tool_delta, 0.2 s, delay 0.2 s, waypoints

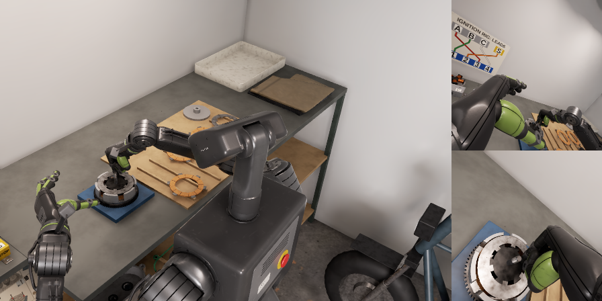R -250 1032 1280, 0 100 0, -80 0 60, 0, tips 21 44 80, 18 46 124, 6 44 75, -10 40 66, -22 39 60. L -283 803 928, 39 24 89, 87 24 -44, 96, tips 15 12 123, 21 -106 124, 4 -106 125, -13 -107 122, -28 -104 102. Base. Camera 1107, 5 58 81, 100 -9 0

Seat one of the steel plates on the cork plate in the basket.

R502504500500500500500t500500500i499505501m500500500r500500500l500500501 L500500499 B500500500
